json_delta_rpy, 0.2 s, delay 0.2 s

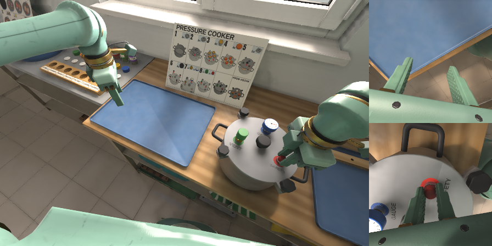R 354 -248 925, 1 1 -100, -100 5 -1, 18. L 483 281 974, 1 -1 -100, -90 -44 -1, 56. Base. Head 8 54. Camera 155 11 1316, 58 8 -81, 14 -99 0

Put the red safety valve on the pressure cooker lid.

{"right": {"position": {"x": 0.0, "y": 0.1, "z": 3.0}, "grip": 0.00}}
